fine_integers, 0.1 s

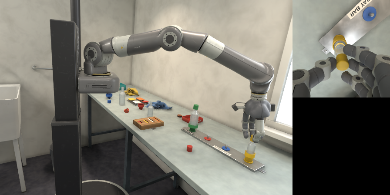R 727 -418 145, 16 0 -99, 49 87 8, 19, tips 0 -20 176, 30 12 177, 0 22 179, -30 12 177. Base. Camera 22 -997 482, 29 92 -25, 96 -28 7
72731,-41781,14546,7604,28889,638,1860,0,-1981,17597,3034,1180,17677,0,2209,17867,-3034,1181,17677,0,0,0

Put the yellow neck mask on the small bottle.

72735,-41789,14573,7600,28904,634,462,0,-1884,17548,3034,1212,17681,0,2009,17818,-3034,1213,17681,4,0,0
